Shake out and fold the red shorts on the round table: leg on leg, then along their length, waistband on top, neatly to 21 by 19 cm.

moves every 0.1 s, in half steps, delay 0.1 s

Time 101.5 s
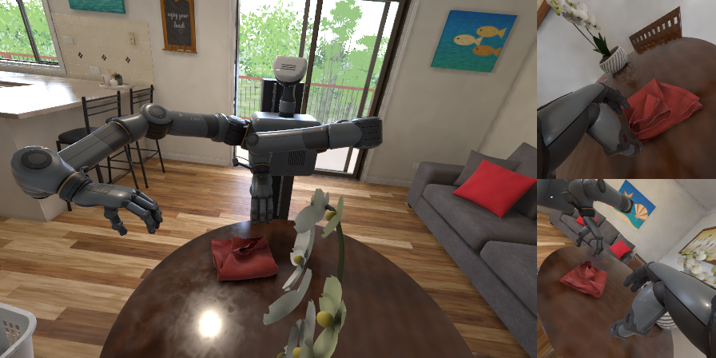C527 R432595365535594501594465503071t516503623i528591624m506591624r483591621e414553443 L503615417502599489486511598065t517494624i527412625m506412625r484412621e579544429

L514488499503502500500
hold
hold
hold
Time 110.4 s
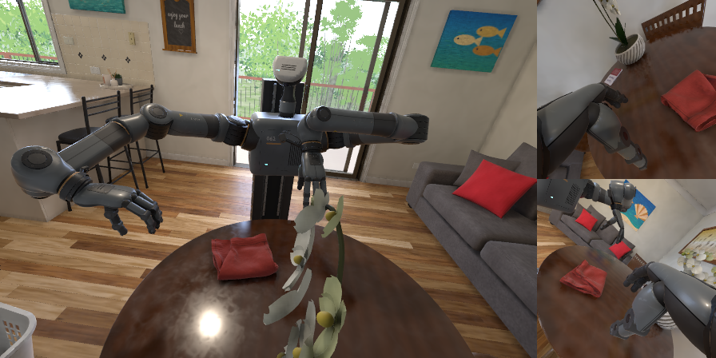C527 R432595365535594501594465503071t516503623i528591624m506591624r483591621e414553443 L539593412500600502486498599096t516512622i529395624m506393625r482394621e625543447

L525498495498502499500
hold
hold
hold
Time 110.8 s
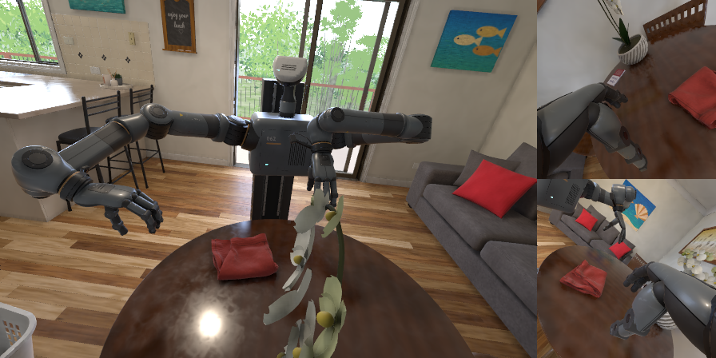C527 R432595365535594501594465503071t516503623i528591624m506591624r483591621e414553443 L545592411500600500488500599096t516513622i529394624m506393625r482393621e631543452

hold
hold
hold
hold
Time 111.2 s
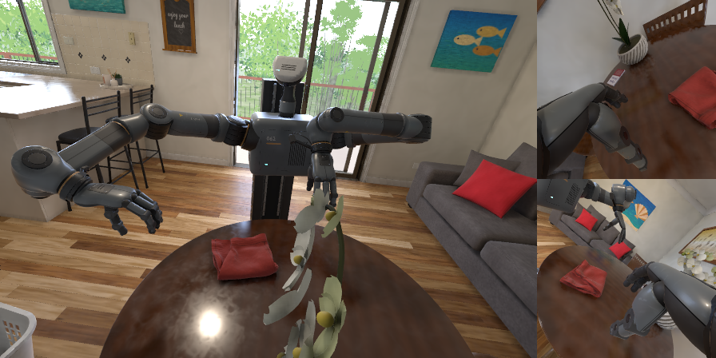C527 R432595365535594501594465503071t516503623i528591624m506591624r483591621e414553443 L545592411500600500488500599096t516513622i529394624m506393625r482393621e630543452

hold
hold
hold
hold
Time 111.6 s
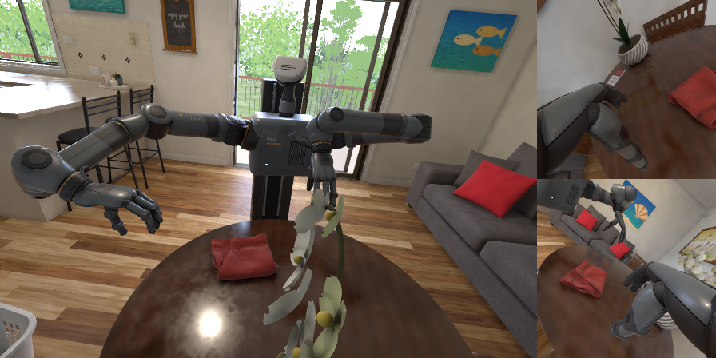C527 R432595365535594501594465503071t516503623i528591624m506591624r483591621e414553443 L545592411500600500488500599096t516513622i529394624m506393625r482393621e630543452

done
